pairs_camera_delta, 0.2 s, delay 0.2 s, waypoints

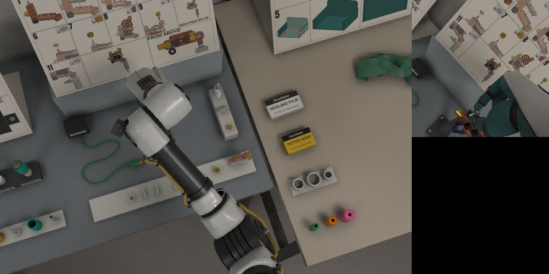R -139 -80 1172, 0 29 96, -54 -80 25, 1, tips 15 35 124, 17 57 126, 7 45 63, -10 42 56, -22 42 51. Base. Camera 1327, 0 -29 -96

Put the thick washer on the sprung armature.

position x=+0 y=+2 z=+6 rotation rx=+0.0 ry=-0.1 rz=+0.1 grip=-1 thumb thumb_x=+2 thumb_y=+10 thumb_z=-2 index index_x=+1 index_y=-10 index_z=-4 middle middle_x=+0 middle_y=+0 middle_z=+0 ring ring_x=+0 ring_y=+0 ring_z=+0 little little_x=+0 little_y=+0 little_z=+0 | base forward=+0 left=+0 turn_left=+0.0
